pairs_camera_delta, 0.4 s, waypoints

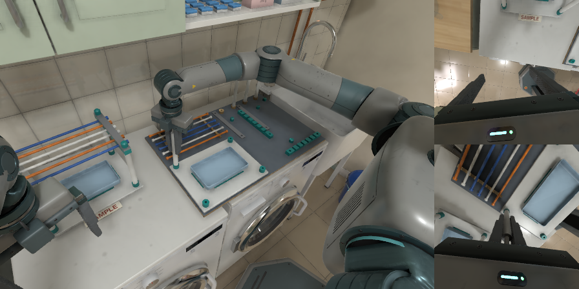R -151 16 845, -7 71 70, 89 36 -28, 17. L -286 209 433, -7 71 70, 57 -54 61, 128. Base. Camera 736, 7 -71 -70

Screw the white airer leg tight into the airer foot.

R: position x=-1 y=+0 z=+0 rotation rx=+0.4 ry=-12.1 rz=-11.9 grip=+10 | L: position x=+0 y=+0 z=+0 rotation rx=+0.0 ry=-0.1 rz=+0.0 | base forward=+0 left=+0 turn_left=+0.0
